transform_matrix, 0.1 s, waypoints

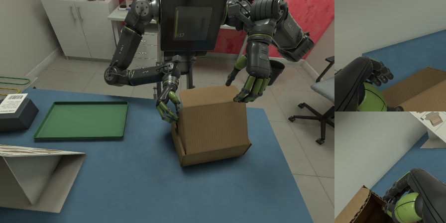R 511 -111 934, 85 45 -27, 47 -88 -1, 0, tips 15 40 124, 22 53 126, 5 53 124, -12 51 120, -27 51 109. L 520 47 1056, -1 -30 -96, -100 -5 3, 55, tips 15 -12 125, 21 -82 126, 4 -82 126, -12 -83 122, -28 -85 110. Base. Camera 883 -204 1367, -68 10 -73, 10 99 4
right matrix: 0.241 0.469 0.850 0.511 0.120 -0.883 0.453 -0.111 0.963 -0.008 -0.269 0.934; gripper: 0.000; thumb: 0.015 0.040 0.124; index: 0.022 0.053 0.126; middle: 0.005 0.053 0.124; ring: -0.012 0.051 0.120; little: -0.027 0.051 0.109
left matrix: 0.051 -0.999 -0.011 0.520 -0.954 -0.046 -0.296 0.047 0.295 0.026 -0.955 1.056; gripper: 0.055; thumb: 0.015 -0.012 0.125; index: 0.021 -0.082 0.126; middle: 0.004 -0.082 0.126; ring: -0.012 -0.083 0.122; little: -0.028 -0.085 0.110
base: 0.000 0.000 0.000

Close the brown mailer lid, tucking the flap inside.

right matrix: 0.251 0.480 0.841 0.511 0.134 -0.877 0.461 -0.111 0.959 -0.003 -0.284 0.930; thumb: 0.018 0.076 0.103; index: 0.018 0.024 0.109; middle: 0.005 0.050 0.122; ring: -0.012 0.052 0.120
left matrix: 0.021 -0.999 -0.031 0.522 -0.985 -0.015 -0.170 -0.009 0.169 0.034 -0.985 1.042; gripper: 0.057; thumb: 0.015 -0.011 0.125
base: 0.000 -0.001 0.001
